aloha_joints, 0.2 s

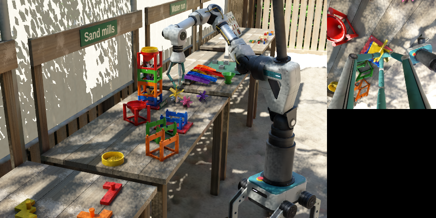R joints 20 130 -11 111 -53 75 61, 434 -410 215, -1 -1 -100, -63 78 0, 0, tips 0 -9 198, 4 2 199, -4 2 198. Torso joints 173. Base. Camera 1821 1375 903, -55 -76 -34, -81 59 0
[0.352, 2.275, -0.187, 1.934, -0.927, 1.313, 1.062, 0.00, 0.000, -0.009, 0.198, 0.004, 0.002, 0.199, -0.004, 0.002, 0.198, 0.173, 0.000, 0.000, 0.000]

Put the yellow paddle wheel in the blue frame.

[0.115, 2.340, -0.036, 1.900, -0.876, 1.189, 1.213, 0.07, 0.000, 0.005, 0.193, -0.014, -0.009, 0.189, 0.015, -0.008, 0.189, 0.173, 0.000, 0.000, 0.000]
